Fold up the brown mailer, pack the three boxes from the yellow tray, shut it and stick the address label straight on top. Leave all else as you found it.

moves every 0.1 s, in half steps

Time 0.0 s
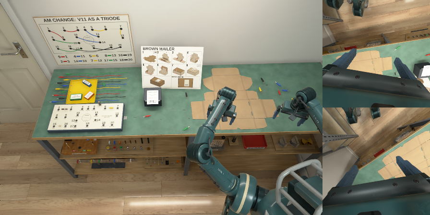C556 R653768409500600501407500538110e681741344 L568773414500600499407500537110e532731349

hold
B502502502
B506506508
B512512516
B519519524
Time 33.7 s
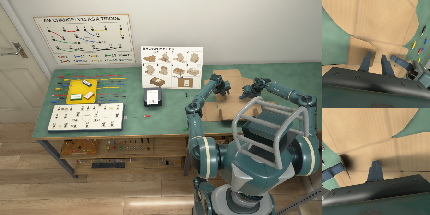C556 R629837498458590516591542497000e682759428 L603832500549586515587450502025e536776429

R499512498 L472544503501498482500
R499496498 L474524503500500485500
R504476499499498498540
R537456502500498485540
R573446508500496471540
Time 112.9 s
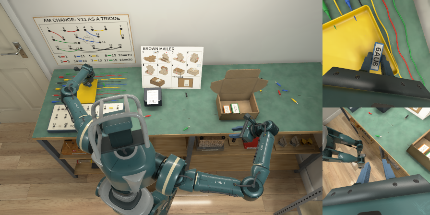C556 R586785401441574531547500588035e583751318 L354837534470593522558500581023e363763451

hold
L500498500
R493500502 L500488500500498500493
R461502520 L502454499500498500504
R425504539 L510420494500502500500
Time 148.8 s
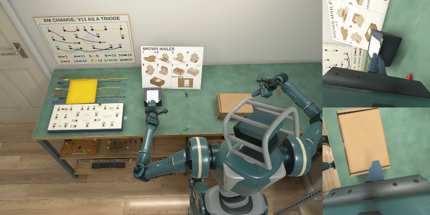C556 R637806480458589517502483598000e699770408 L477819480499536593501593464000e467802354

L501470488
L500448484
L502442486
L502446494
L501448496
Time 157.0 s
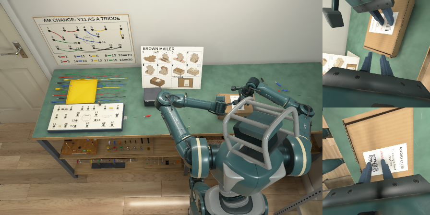C556 R614818468486599500502500600028e681772422 L582802460532575558501560420028e496742424

R500512500 L420476540464520473500
R500510500 L424476541466520474500
R500494500 L436482534473516478500
R500476500 L451484526480512484500
R500474500 L474492511488508492500
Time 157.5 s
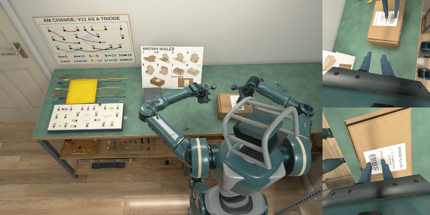C556 R614815468486599500502500600028e681771422 L565797469553579532499538408028e475744409

L491498502497504497503
hold
hold
hold
hold
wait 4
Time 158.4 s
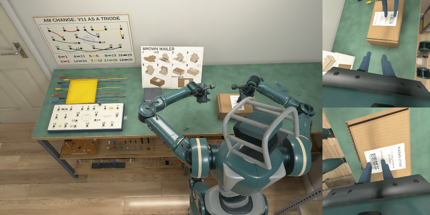C556 R614815468486599500502500600028e681770422 L565797469554578531498538407031e474745409

R516464500
R536432498502500501500
R557430495507498512500 L501498498
R572452493512496524500
R585466495516496532500
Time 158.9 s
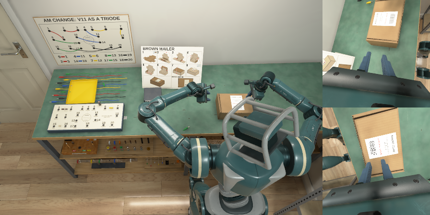C556 R625802467477597504501496600028e692766415 L565797469554578531498538407031e474745409

R588472491516496532500
R588474491514496531500
R588472491514496531500
R590472492516496532500
R588474491515496529500
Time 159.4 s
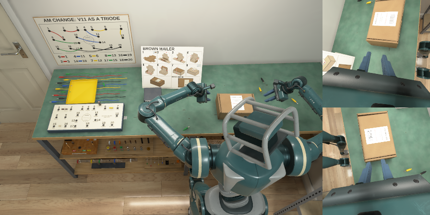C556 R651794465448583518501479598028e711766392 L565797469554578531498538407031e474745409

R572478495512498524500
R551484498510498517500
R526492497
R509498498501500502500
hold
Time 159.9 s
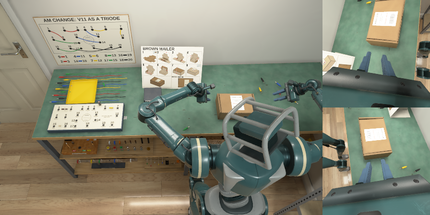C556 R660791464439576522502474597028e716764382 L565797469554578531498538407031e474745409

hold
hold
hold
hold
hold
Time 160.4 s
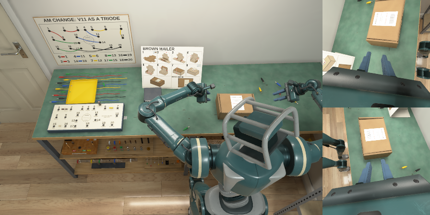C556 R660791464439576522502474597028e716764382 L565797469554578531498538407031e474745409

hold
hold
hold
hold
hold
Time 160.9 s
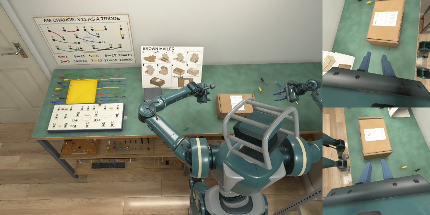C556 R660791464439576522502474597028e716764382 L565797469554578531498538407031e474745409

done
